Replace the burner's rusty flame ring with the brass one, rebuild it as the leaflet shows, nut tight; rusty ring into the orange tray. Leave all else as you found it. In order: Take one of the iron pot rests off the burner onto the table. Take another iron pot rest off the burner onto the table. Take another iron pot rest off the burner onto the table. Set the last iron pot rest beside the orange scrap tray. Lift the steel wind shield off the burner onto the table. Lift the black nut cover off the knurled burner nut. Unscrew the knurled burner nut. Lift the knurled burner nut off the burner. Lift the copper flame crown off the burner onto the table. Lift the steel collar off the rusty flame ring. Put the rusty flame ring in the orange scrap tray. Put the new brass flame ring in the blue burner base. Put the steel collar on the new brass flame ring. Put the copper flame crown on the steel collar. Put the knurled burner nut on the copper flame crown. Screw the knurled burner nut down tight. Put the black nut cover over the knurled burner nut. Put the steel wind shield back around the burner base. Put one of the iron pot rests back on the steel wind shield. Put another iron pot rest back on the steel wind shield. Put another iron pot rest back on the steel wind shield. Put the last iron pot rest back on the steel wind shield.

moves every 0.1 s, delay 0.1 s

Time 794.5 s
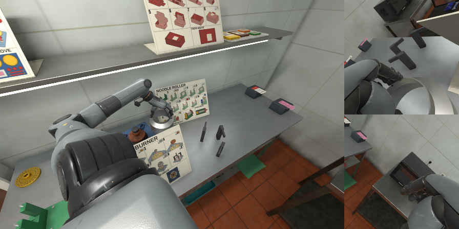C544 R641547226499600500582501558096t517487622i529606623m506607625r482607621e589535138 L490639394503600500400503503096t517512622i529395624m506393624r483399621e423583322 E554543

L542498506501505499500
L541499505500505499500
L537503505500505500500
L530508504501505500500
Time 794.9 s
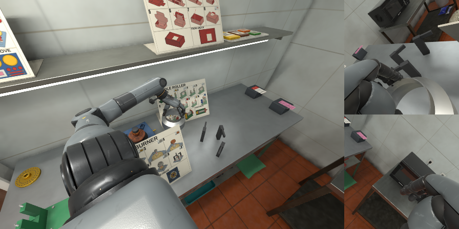C544 R641547226499600500582501558096t517487622i529606623m506607625r482607621e589535138 L508639397503600499401503512096t517512622i529395624m506393624r483399622e435585331 E554543

L522514503501503499500
L513520502
L507525500
L503529499
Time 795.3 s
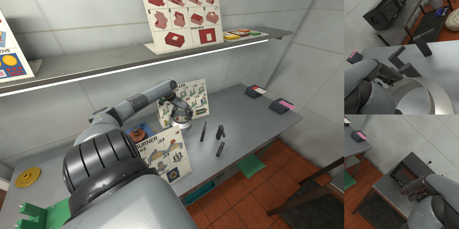C544 R641547226499600500582501558096t517487622i529606623m506607625r482607621e588535138 L517647398503600500401503515096t517512622i529395624m506393624r483399622e442589333 E554543

L500532500
L500533500
L500532500
L500529499
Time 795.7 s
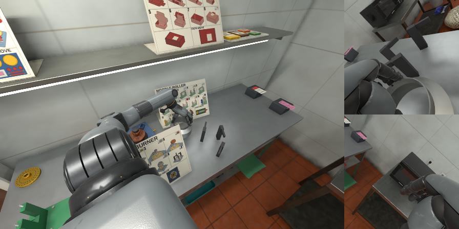C544 R641547226499600500582501558096t517487622i529606623m506607625r482607621e589535138 L517662398504600500401504515096t517512622i529395624m506393624r483399622e448595332 E554543

L500525499
L500517500i500516504m499510501r500505501
L499509500t501466504i500516504m499510501r500505501
L499503499i500516504m499510501r499504501
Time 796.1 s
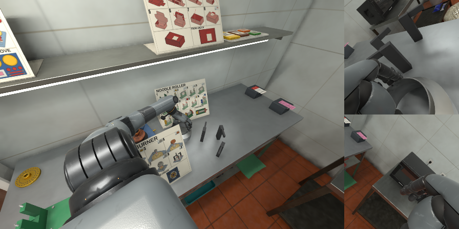C544 R641547226499600500582501558096t517487622i529606623m506607625r482607621e589535138 L518672398504600500401504515096t517512622i529395624m506393624r483399622e452598331 E554543

Li500516504m499510501r499504500
L500502499500501501500t502466504i500516504m499510501r499504500
L500502499i500516504m499510501r499504501
Li500516504m499510501r499503501
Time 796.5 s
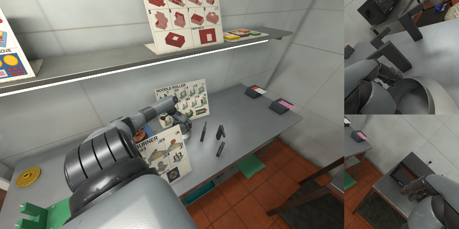C544 R641547226499600500582501558096t517487622i529606623m506607625r482607621e589535138 L518672399504600500401504516096t517512622i529395624m506393624r483399621e452598332 E554543

Lt501478504i500510503m500506501r499502500
L499501499t500495502i500502501m500501501r500501500
L499500499t500501500i500499500m500499500r500499500
Lt500501499i500498499m500499499r500499500
Lt500501499i500498499m500498499r500498500
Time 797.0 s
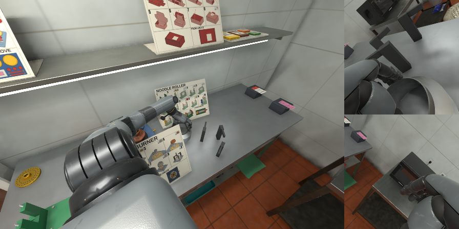C544 R641547226499600500582501558096t517487622i529606623m506607625r482607621e588535138 L517672398504600500401504516096t517515621i529393623m506391624r482398621e452598331 E554543

L500499500t500503499i500497499m500497499r500497500
L500496500t500506496i501491495m500493496r499490497
L500489500t500511495i501488492m500492495r499488494
L500484500t500507496i501491494r499489494
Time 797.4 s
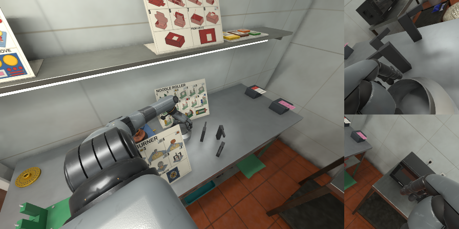C544 R641547226499600500582501558096t517487622i529606623m506607625r482607621e589535138 L517670398503600500401503516096t517521618i530387621m506385621r482389619e450597331 E554543

L500482500i500496497e490491502
L500484500i500499499
L500491500
Lt500499500
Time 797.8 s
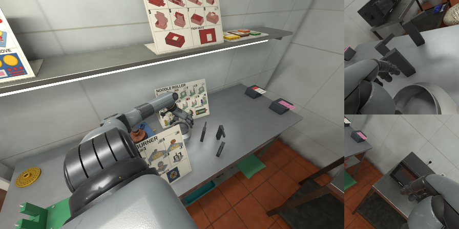C544 R641547226499600500582501558096t517487622i529606623m506607625r482607621e589535138 L517663398503600500401503516096t517524616i530383617m506382619r481383615e447594332 E554543

hold
hold
hold
Lt500499501i500502502m500501501r500503501
Lt500495503i499506504m500504502r502524503
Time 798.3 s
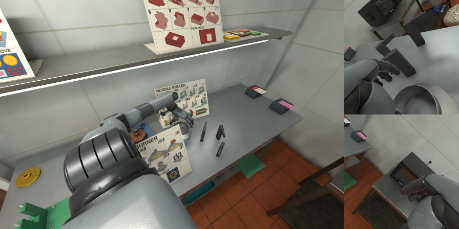C544 R641547226499600500582501558096t517487622i529606623m506607625r482607621e589535138 L517663398503600500401503516096t517523617i530383617m506382619r481383615e447594332 E554543

Lt500492504i499509505m500508504r506565486
Lt500491504i499509505m500509505r506570462
Lt500493503m500507504r503549454
Lr501518467
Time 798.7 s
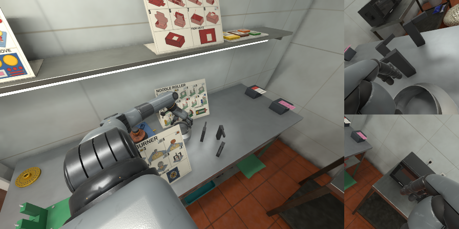C544 R641547226499600500582501558096t517487622i529606623m506607625r482607621e589535138 L517663398504600500401503516096t517514621i529393623m506392624r487458578e447594332 E554543

Lr500504487
Lr500501493
Lr500500495
Lr500500496
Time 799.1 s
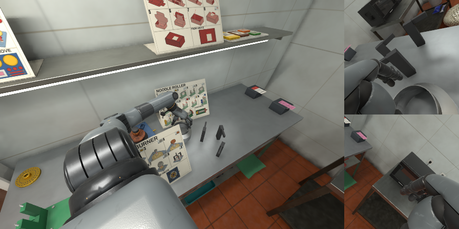C544 R641547226499600500582501558096t517487622i529606623m506607625r482607621e589535138 L517663398504600500401503516096t517513622i529394623m506393624r487460569e447594332 E554543

Lr500500498
hold
hold
L497494499
L493487499
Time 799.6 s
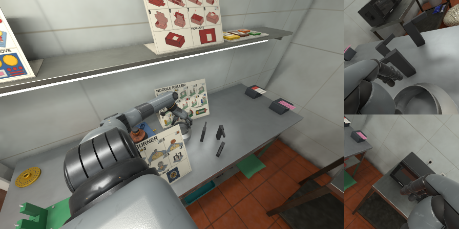C544 R641547226499600500582501558096t517487622i529606623m506607625r482607621e588535138 L517663398504600500401504516096t517513622i529394623m506393624r487460567e446594332 E554543

L479487497
L462491495
L451494494500500501500
L448495493
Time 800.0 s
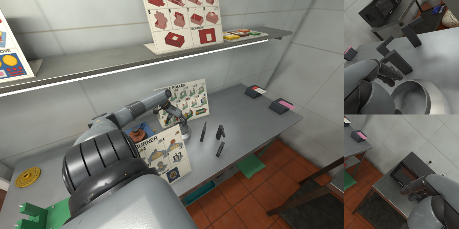C544 R641547226499600500582501558096t517487622i529606623m506607625r482607621e588535138 L502658397503600501401503516096t517513622i529394623m506393624r487460567e435590328 E554543

L448495493499500501500
L448495494
L448495494
L448495493500500501500e478488486
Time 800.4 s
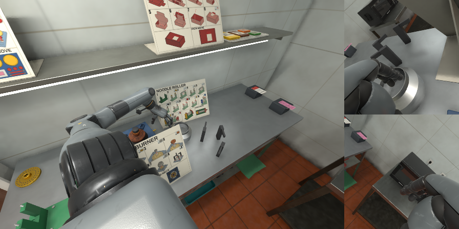C544 R641547226499600500582501558096t517487622i529606623m506607625r482607621e589535138 L479656394502600500401502515096t517513622i529394623m506393624r487460567e424586321 E554543

L448495493e480488487
L447495493499500501500e484490488
L449496493499500501500
L451496494
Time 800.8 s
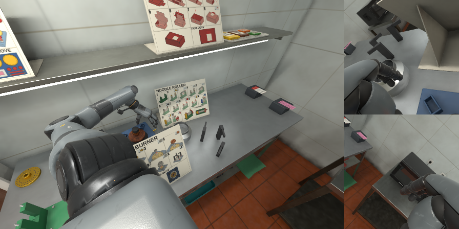C544 R641547226499600500582501558096t517487622i529606623m506607625r482607621e589535138 L456654391501600500401501515096t517513622i529394623m506393624r487460567e416582315 E554543

L460497495
L472497497499500501500
L484498498
L494499500500500501500
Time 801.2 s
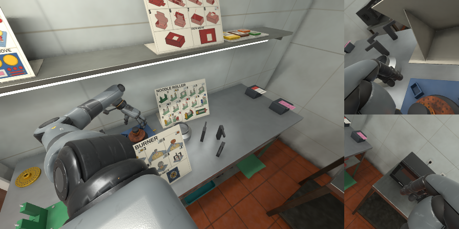C544 R641547226499600500582501558096t517487622i529606623m506607625r482607621e589535138 L442653390501600500401501515096t517513622i529394623m506393624r487460567e414580313 E554543

hold
hold
hold
hold
hold
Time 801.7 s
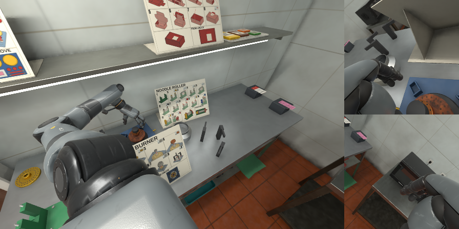C544 R641547226499600500582501558096t517487622i529606623m506607625r482607621e589535138 L442653390500600500401500515096t517513622i529394623m506393624r487460567e414580313 E554543

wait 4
Le499496501
Le498491504
hold
hold
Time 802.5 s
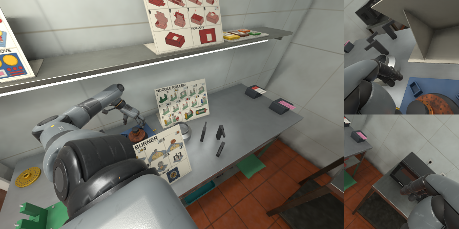C544 R641547226499600500582501558096t517487622i529606623m506607625r482607621e589535138 L442653390500600500401500515096t517513622i529394623m506393624r487460567e413578314 E554543

hold
hold
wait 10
L500506500t500492502i500502501m500503500
L500512499500501500500t500489501i500504501m500505500e503502503
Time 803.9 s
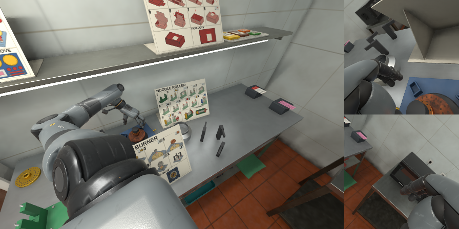C544 R641547226499600500582501558096t517487622i529606623m506607625r482607621e589535138 L442654390500600500401500515096t517512622i529394623m506393624r487460567e413578314 E554543

L500517500t500490501m500505500
L500520500t500494500i500504500m500505500
L500517500t500494500i500502499m500505500
L500510500t500494500m500505500
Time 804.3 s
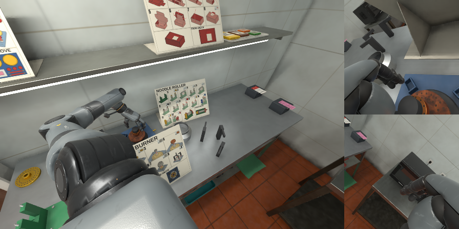C544 R641547226499600500582501558096t517487622i529606623m506607625r482607621e589535138 L442661389500600499401501516083t517500623i528402626m506400624r487460567e416581315 E554543

L500504500t500494500i500500499m500505500
Lt500494500i500502499m500505500
Lt500494500i500505500m500505500
Lt500494500m500505500
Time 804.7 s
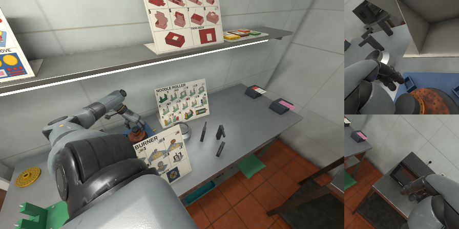C544 R641547226499600500582501558096t517487622i529606623m506607625r482607621e589535138 L442662390500600500401500516071t517493623i528405625m506406624r487460567e417582316 E554543

Lt500495500i500505500m500505500
Lt500495500i500505500m500505500
Li500505500m500505500
Lt500497500i500505500m500505500
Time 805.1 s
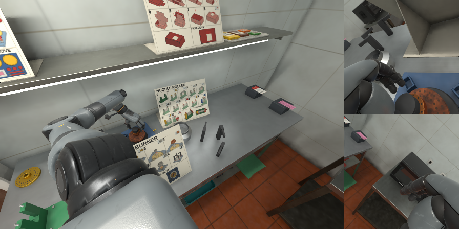C544 R641547226499600500582501558096t517487622i529606623m506607625r482607621e589535138 L442662390500600500401500516059t517487623i527412625m506413624r487460567e416582316 E554543

Lt500497500i500505500m500505500
Li500505500m500505500
Lt500497500i500505500m500505500
Li500505500m500505500
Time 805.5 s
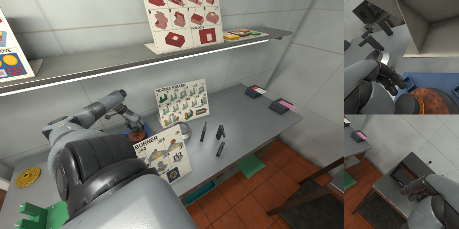C544 R641547226499600500582501558096t517487622i529606623m506607625r482607621e589535138 L442662390500600500401500516050t517484623i527417625m506418624r487460567e416582316 E554543

Lt499497500i500505500m500505500
Lt499497500i500505500m500505500
Li500505500m500505500
Lt500497500i500505500m500505500
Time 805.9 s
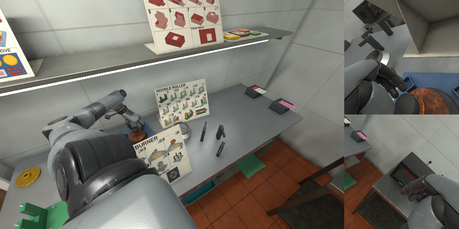C544 R641547226499600500582501558096t517487622i529606623m506607625r482607621e589535138 L442662390500600500401500516042t516482623i526423625m506424624r487460567e416582316 E554543

Lt500497500i500505500m500505500
Lt500502500i500505500m500505500
L500500500t500502500i500505500m500505500
Li500501500m500505500
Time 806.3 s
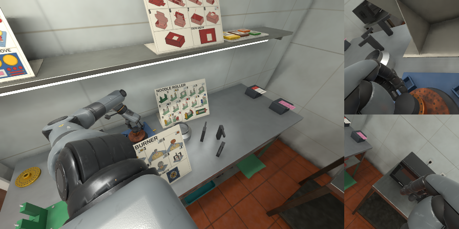C544 R641547226499600500582501558096t517487622i529606623m506607625r482607621e589535138 L442662390500600500401500516037t516483624i526429625m506430625r487460567e416582316 E554543

Li500499500m500505500
Lt500498500i500501500m500501500
L499499500t501490499i500506499m500503499r500500498
L500492500t501486498i499508499m500505498r500500497
L501483499t501486498
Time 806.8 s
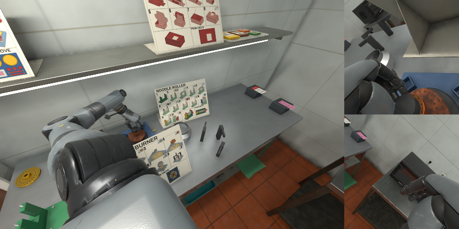C544 R641547226499600500582501558096t517487622i529606623m506607625r482607621e589535138 L442661390500600500401500516034t517481624i526430625m506431625r487460565e416581315 E554543

L504479495501498500500t501485497i499508498m500508497r500500497
L508481489500495500500t501483497i499509498m500509497r500500497
L515492479500491500500t502480495i499511497m500510496
L521504472500486500500t502478495i499511497m500511496r500500497e480492469
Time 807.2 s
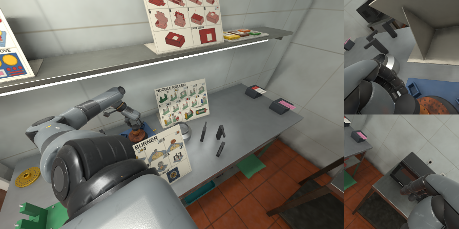C544 R641547226499600500582501558096t517487622i529606623m506607625r482607621e589535138 L446654385500600500400500508033t516480623i526430625m506432624r487460562e409577308 E554543

L523511469500483500500t503475493i499513496m500512495r500500497
L523513470500484500500
L519517476500488499500i499512497r500499497
L513520484500492499500
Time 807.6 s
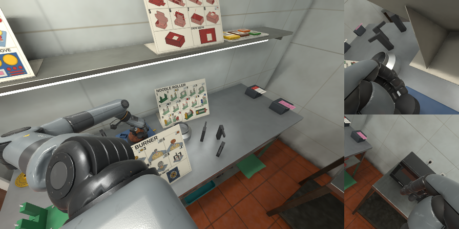C544 R641547226499600500582501558096t517487622i529606623m506607625r482607621e589535139 L456661372500600500401500484032t517480623i526430624m506432624r487459558e403576297 E554543

L507524491
L503527495500499500500
L501529498t502476494i499513497r500498499e507513503
L500530499e508514505
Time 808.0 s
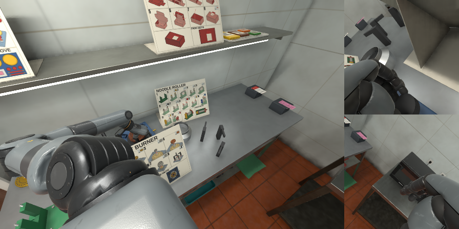C544 R641547226499600500582501558096t517487622i529606623m506607625r482607621e589535138 L457674369500600500402500482032t517480623i526430625m506432624r487458557e405581296 E554543

L500527499e508514504
L500521500
L500515500
L500511500
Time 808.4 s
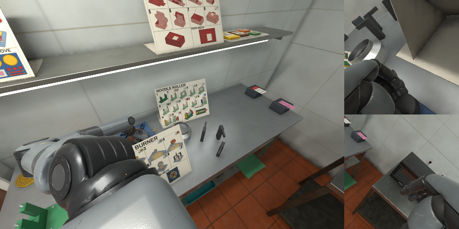C544 R641547226499600500582501558096t517487622i529606623m506607625r482607621e589535138 L457682369500600500402500482032t517480623i526430625m506432624r486457556e409587297 E554543

hold
L499502499
hold
L499503500500499500500
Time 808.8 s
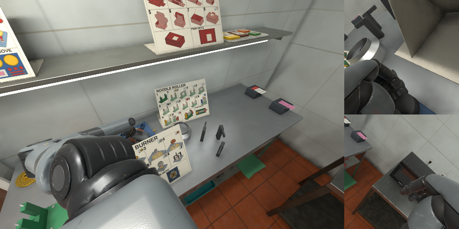C544 R641547226499600500582501558096t517487622i529606623m506607625r482607621e589535138 L457683370500600500402500482032t516480623i526431625m506433624r486457556e409587298 E554543

hold
L499502500500500500500
L499503500
hold
Lt502481496i499509498m500508498
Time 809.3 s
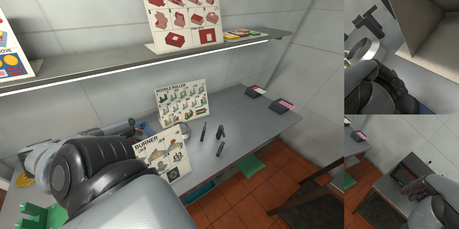C544 R641547226499600500582501558096t517487622i529606623m506607625r482607621e589535139 L457683370500600500402500482033t516481623i526430624m506432624r486457556e409587298 E554543

Lt500494499i500503499m500503499
L499502500t500501500i500499500m500499500
Lt500501500i500499500
L499500500t500502500i500498500m500498500
L500491500t500502500i500498500m500498500
L500479499t500505500i501494500m500493500r500501502
L500469499t501506500i501491500m500490500r500501505
